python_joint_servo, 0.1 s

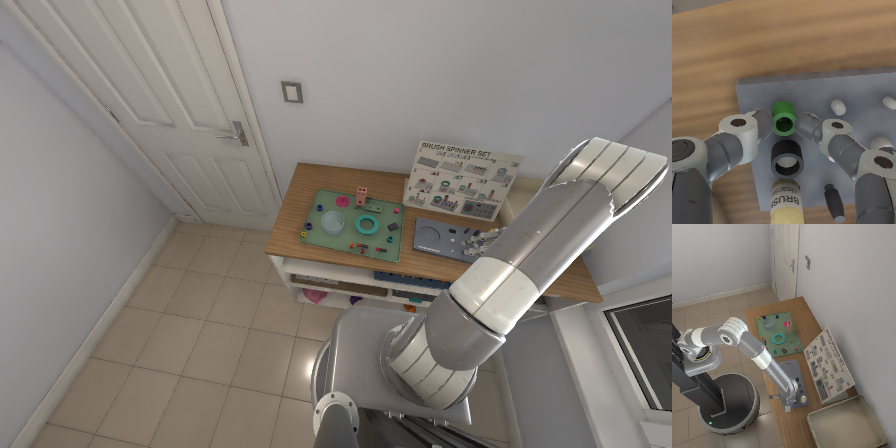R joints 37 49 -10 94 2 47 -142, 478 -404 918, 0 4 -100, 28 96 4, 16, tips 0 -20 176, 30 106 171, 0 19 178, -30 95 176. Torso joints 867. Base. Camera 11 165 1724, 56 7 -83, 13 -99 0
arm.servo_j([0.653, 0.852, -0.176, 1.634, 0.040, 0.822, -2.475])
arm.gripper.move(0.016)
arm.move_thumb(0.000, -0.020, 0.176)
arm.move_index(0.030, 0.106, 0.171)
arm.move_middle(0.000, 0.019, 0.178)
arm.move_ring(-0.030, 0.095, 0.176)
torso.move(0.867)
base.move(0.000, 0.000, 0.000)

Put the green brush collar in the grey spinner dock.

arm.servo_j([0.655, 0.859, -0.174, 1.633, 0.043, 0.813, -2.473])
arm.gripper.move(0.001)
arm.move_thumb(0.000, -0.011, 0.172)
arm.move_index(0.030, 0.108, 0.171)
arm.move_middle(0.000, 0.004, 0.172)
